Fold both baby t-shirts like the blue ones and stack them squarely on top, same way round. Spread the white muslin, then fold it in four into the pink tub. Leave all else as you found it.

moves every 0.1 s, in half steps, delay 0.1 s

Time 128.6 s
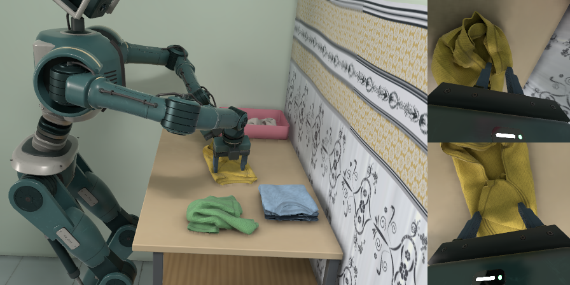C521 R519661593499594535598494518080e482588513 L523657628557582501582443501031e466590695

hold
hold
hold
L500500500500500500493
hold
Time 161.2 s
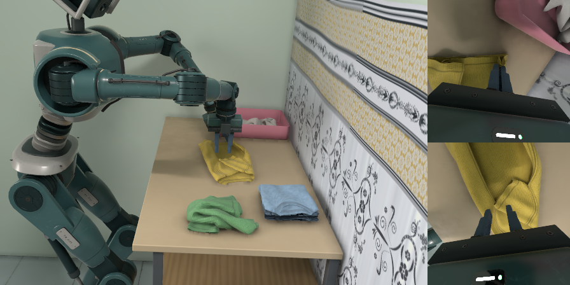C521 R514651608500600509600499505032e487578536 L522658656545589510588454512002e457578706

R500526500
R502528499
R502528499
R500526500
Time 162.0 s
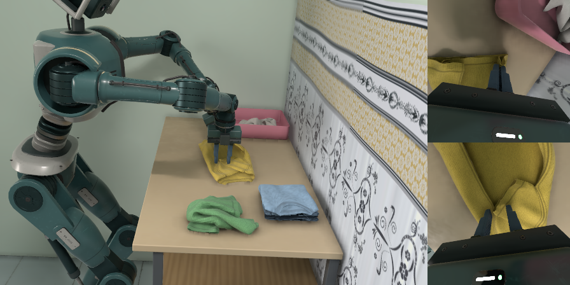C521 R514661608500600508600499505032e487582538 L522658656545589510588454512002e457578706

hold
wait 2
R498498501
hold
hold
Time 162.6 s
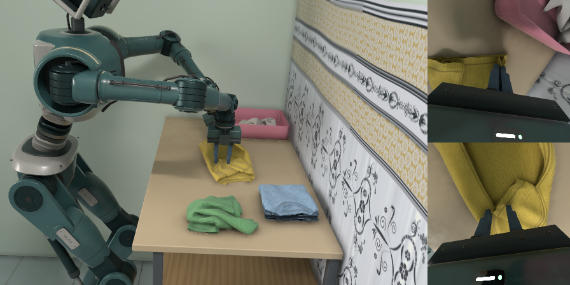C521 R514661608500600509600499505032e487582538 L522658656545589510588454512002e457578706

hold
R498500501500500500494
R498500501500500500490
R496500500
R496500500500500500493
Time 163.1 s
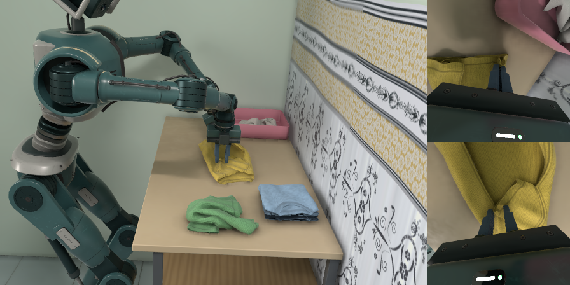C521 R514661608500600508600499505022e487582538 L522658656545589510588454512002e457578706

hold
R497500499500500500495
R496500500
R496500500500500500497
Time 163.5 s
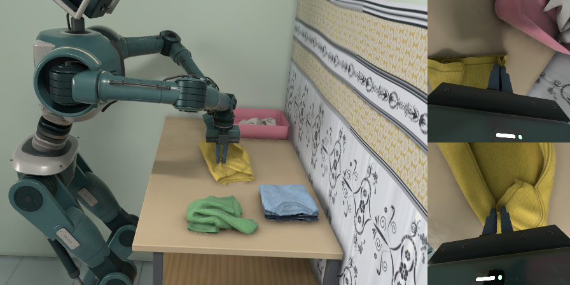C521 R513661608500600509600499505010e487582538 L522658656545589510588454512002e457578706

R496500500
hold
R495502499
hold
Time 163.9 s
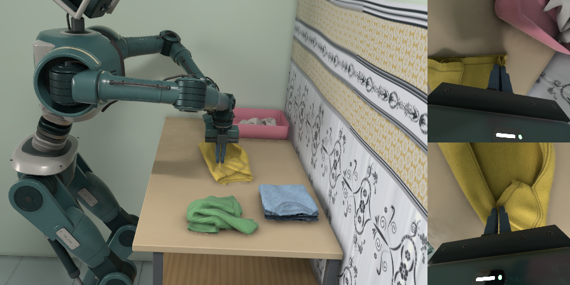C521 R512661608500600509600499505005e487582537 L522658656545589510588454512002e457578706

R497500499
hold
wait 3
R501490497500506496500
R500482496499510491500
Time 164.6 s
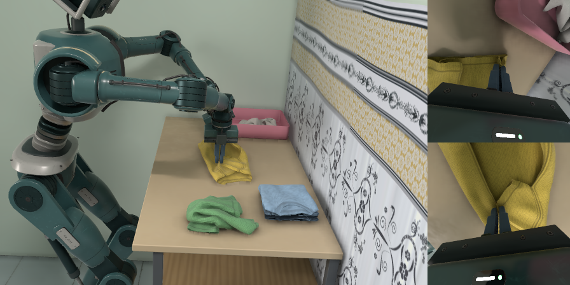C521 R512661608500600509600499505005e487582537 L522658656545589510588454512002e457578706

R499476494497512488500
R498480492497512488500
R499484491497512488500
R500492488498512489500
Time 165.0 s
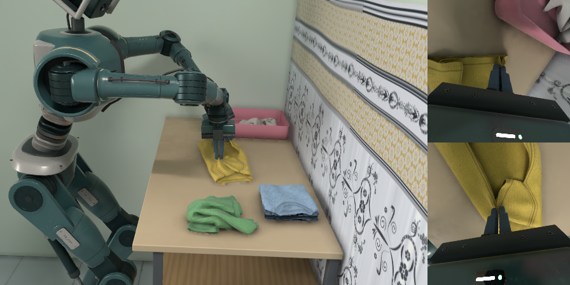C521 R511656606510599507599490496005e487577535 L522658656545589510588454512002e457578706

R500496488500512488500
R500498488502516487500
R499500487502516487500
R498500485502516487500
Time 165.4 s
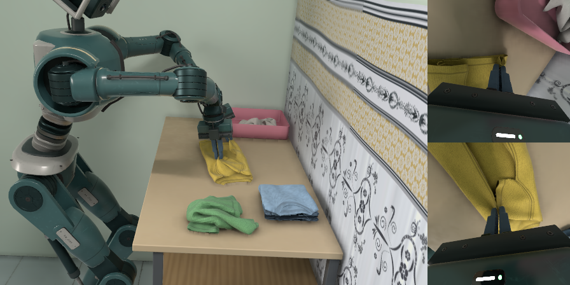C521 R511655604519598505597482486005e486574534 L522658656545589510588454512002e457578706

R497502483502516487500
R496502482502516487500
R497502480500516488500
R496502479501518486500
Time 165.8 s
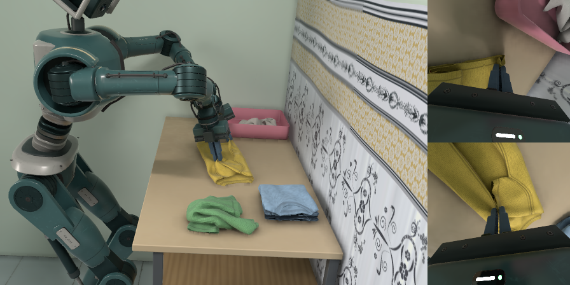C521 R511656601528596504593473475005e486572531 L522658656545589510588454512002e457578706

R498504478501516486500
R496506479500514488500
R499504487500510493500
R499502494
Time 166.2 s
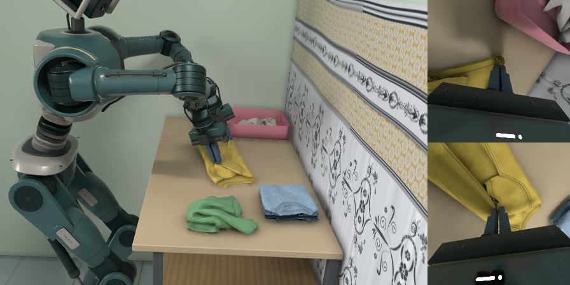C521 R510656596537593500587465465005e486571530 L522658656545589510588454512002e457578706

hold
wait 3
R500502500
R498506501 L498502497
R496510500500500500504 L497504495
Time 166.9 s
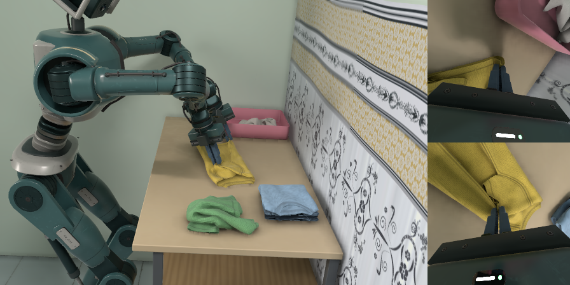C521 R510657596538593500586465464005e486572530 L522658656545589510588454512002e457578706

R496506500499500503500 L496504493
R496502500501500506509e499494503 L494502494501500502510
R497500499501500506500e499494503 L493502497499498503506
R497500499500500507509e500498500 L493502497499496505507
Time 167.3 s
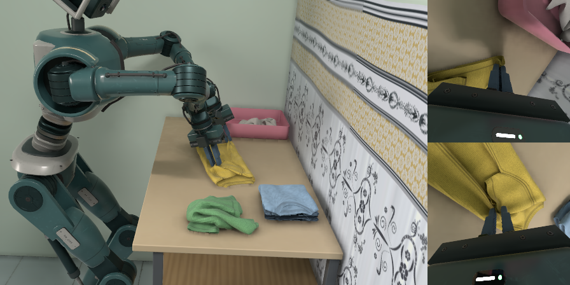C521 R509658596535594501587467464017e486571530 L521659654544589510588455512011e458578705

R496500500500500507500 L495502499500496507500
R495498499499500505500 L493500497500498507511
R493494500498496504500 L492500498498496508500
R493488500498492501500 L490500499498496508500
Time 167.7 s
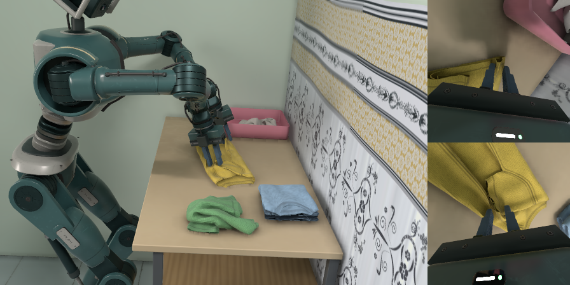C521 R508658596532595500589471464026e486571530 L520659654541591511590458515020e459578705

R491480501497490499500 L490500499497498511500
R490474499497488499500 L487498498496500512500
R490470499496490500500 L487494498496500512500
R490472499496488500500 L486494499496500512500
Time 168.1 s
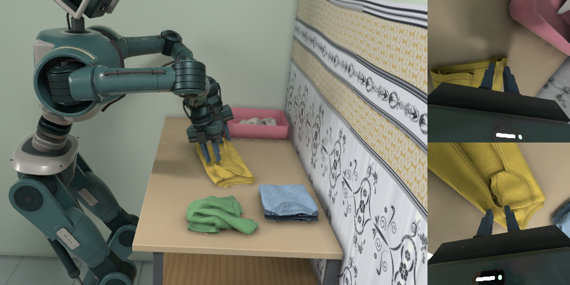C521 R506653596531595501591470472026e485568528 L517659654533594509593466517020e459577705

R489476502495482499500 L490494499496500512500
R488480500492474498500 L493494500496502512500
R488482500491470496500 L497492499500514512500
R488480500491470496500 L498490501502526508500
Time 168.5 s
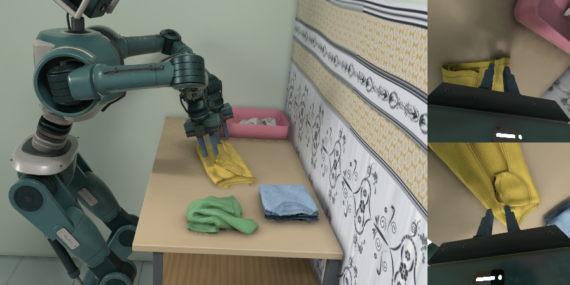C521 R504649596532595501594469484026e485565528 L516657653525597506595474518020e458576705

R488482500492470498500 L502488499504532507500e498484501
R488482500492470498500 L503486501504534507503
R488482500491470496500 L507484500504532507500
R488482503491470496500 L508482502503532505500
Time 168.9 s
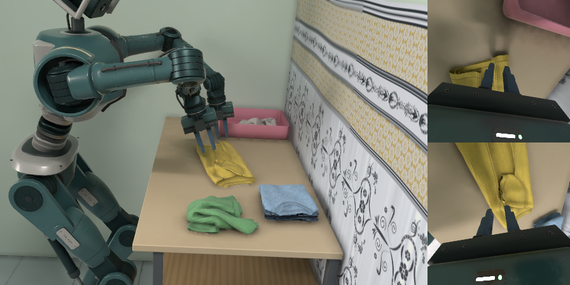C521 R502645596534594502594466507026e484561527 L516655653521598503598479497020e458574705

R488484503491470496500 L508480502503532505500
R487486501492470498500 L509478504504532507500
R487484501492470498500e494480501 L514476503504534507500
R488484503492470498500e494478501 L514476501504532507500
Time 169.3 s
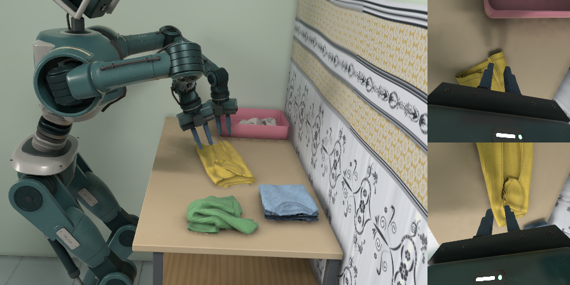C521 R499641596536593504589465530026e483558527 L518651654517599501595484474023e458573704

R485486502491470496500 L517474501504532507500
R485486502491470496500 L520472502504532507503
R485486502491470496500 L521470504504534507500
R486488504492470498500 L524468504501534506500
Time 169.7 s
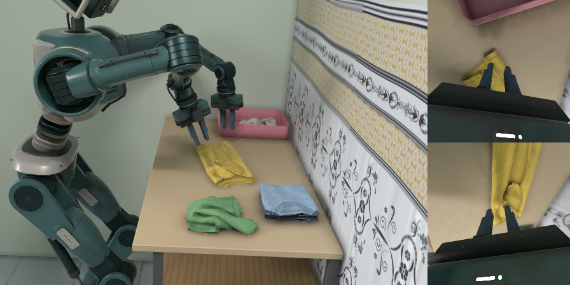C521 R496638597537593506579466550026e482554527 L521645654512599500587490452026e460571702

R484488505492470498500 L526466505501532506500
R486490504493470497500 L526468505504530507500
R491494501496482498500 L518480503504520502500
R497498499
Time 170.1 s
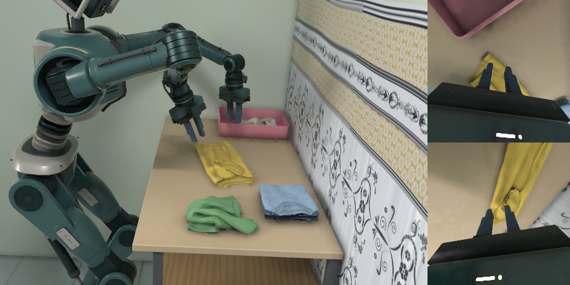C521 R493635598537592508566467568026e481551527 L526638655507600500574495432026e463569699

L501500502500500500500
Le501492497
R500500500
hold
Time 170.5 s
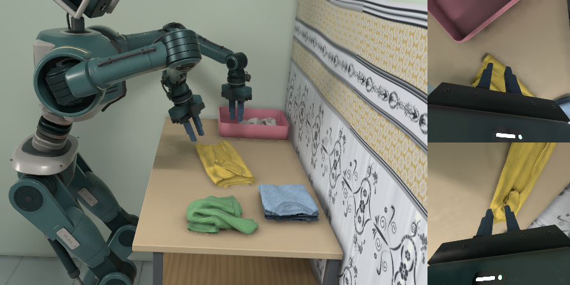C521 R493635598537592509564468570026e481551526 L527638656507600500571495430026e463568698

R499500503497498499500
R500504512493488497500 L497504499500504500500
R503508524490476495500 L495508499500508500500
R504512533488472496500 L493510500499512498500
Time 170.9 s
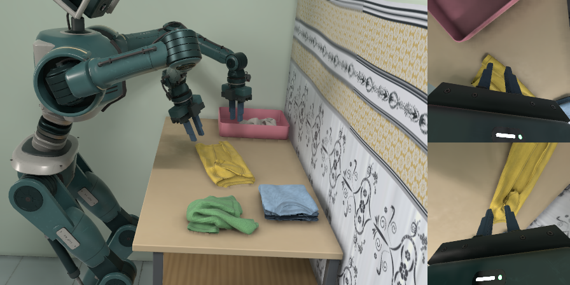C521 R493635599538592508561469573026e481551528 L527638655507600500571495429026e463568698

R504514537487470494500 L493512500499512498500
R504516542487470494500 L491514501500512500500
R505516546487470494500e500504554 L490516499500510500500
R507518550487470494500e499506557 L490516499499510498500
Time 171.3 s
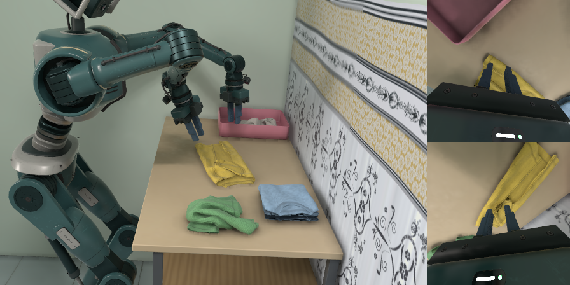C521 R494638606540591508543474586026e482552537 L525640655508600499565494424026e462569700

R506518552487470494500e498510555 L490516499497510499500
R505518553488470496500e497514556 L488516500498512501500
R506518555488472496500 L487518498500512500500
R507518557487470494500 L487518498499510498500
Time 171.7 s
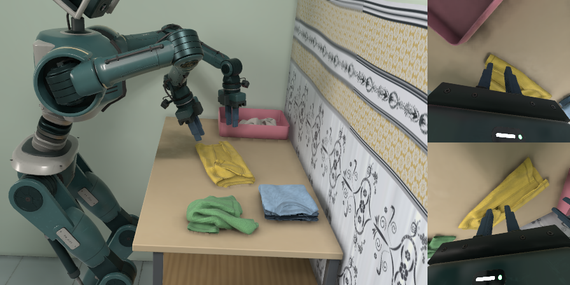C521 R495642617541591508522481596026e481554549 L523644655508600498558493419026e461571701

R507520557487470494500 L487518498499510498500
R506518552487470494500 L488518500500510500500
R506518552489470493500 L489518497500512500500
R505518551489470493500e493530539 L490516499500512500500
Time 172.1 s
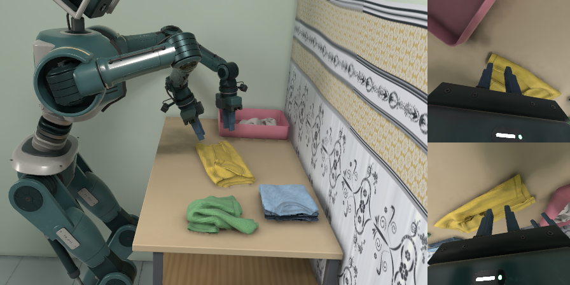C521 R496646628543590508501491600026e480558560 L521647655508600497552493415026e460573703

R504516549488470496500e498542532 L491516501499512498500
R504514545488470496500e500546523 L490514499497510499500
R506514541487472494500e497544523 L492512498497510499500
R505512535489472493500e499544517 L492510498500510500500
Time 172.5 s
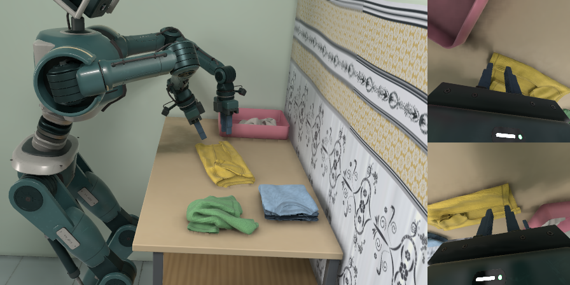C521 R498649638545589510479500598026e479566567 L519651655509600495545492411026e459574704

R503510528489472493500e498536513 L493510500500510500500
R502506518493482497500e499520505 L497506499500506500500
Re499508503 L500502500
hold
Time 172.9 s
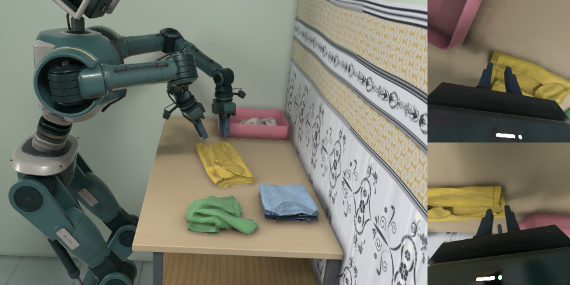C521 R498652645546588511461509592026e479573570 L517653654508599494539491408026e459575705

hold
R501508497e502508496 L500510500
R502516496e505522492 L501518502
R502520496e504526495 L501522502
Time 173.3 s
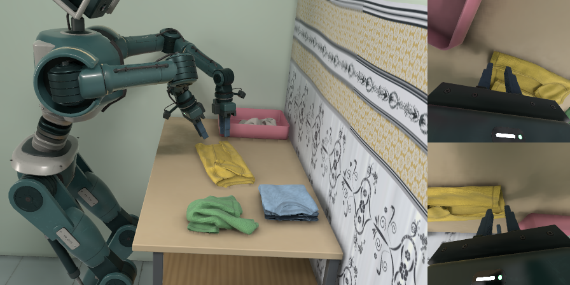C521 R498652645546588511461508592026e479574570 L517653654508599494539491408026e459575704

R502520499e504528495 L501522502
R502518499 L501520502
R502518499 L501520502
R502516499 L500516500
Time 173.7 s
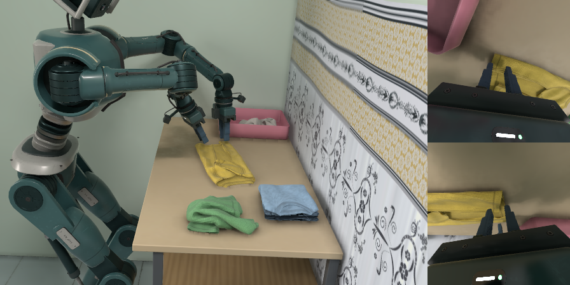C521 R499657644546588511462508592026e479580569 L518658655508599494539492408026e459578704

R500516500e500520500 L500516500
R500514500e501526495 L500514500
R502512499e501526495 L500512500
R500510500e500516496 L500510500
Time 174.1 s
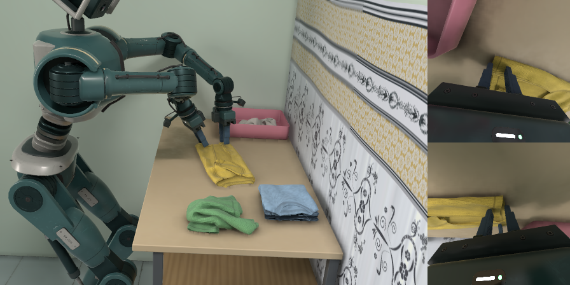C521 R499660644546588511462508592026e479584568 L518661655508599494539492408026e460579703

R500512500 L500510500
L500506500
hold
R500504500
